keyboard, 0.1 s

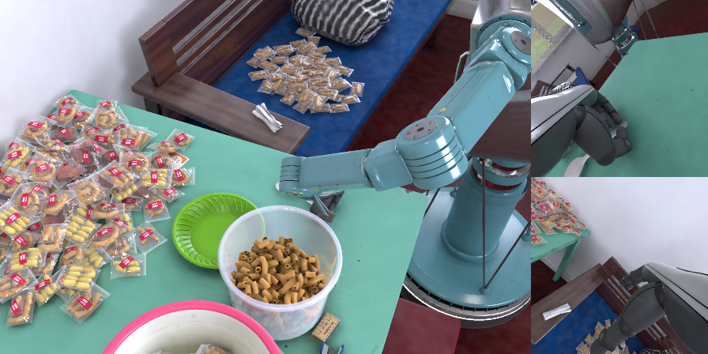R 96 804 1306, 0 100 0, -93 0 38, 96, tips 15 -12 123, 21 106 124, 4 106 125. L 139 1089 844, -2 100 -2, -64 -3 -77, 0, tips 17 -35 106, 18 -58 107, 6 -43 74. Camera 1085, 0 75 66, 100 -1 0

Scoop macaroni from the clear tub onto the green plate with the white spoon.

L> thumb 0 1 0
